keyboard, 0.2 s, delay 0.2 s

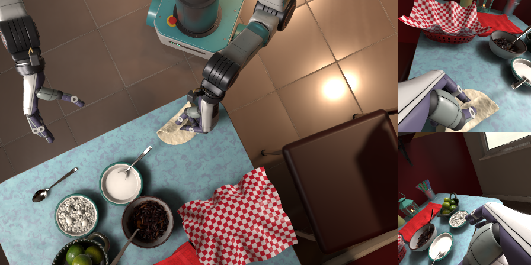R -326 1053 96, 69 52 -51, -65 13 -75, 93, tips 15 -10 122, 21 103 119, 4 105 123, -13 105 119, -28 101 98. L -45 1199 101, -72 69 -10, -47 -38 80, 0, tips 21 -38 123, 21 -54 121, 7 -36 87, -9 -31 79, -18 -32 71. Camera 1971, 0 100 6, 100 0 0

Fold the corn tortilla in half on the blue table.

R> d1 r1 s1 L> d1
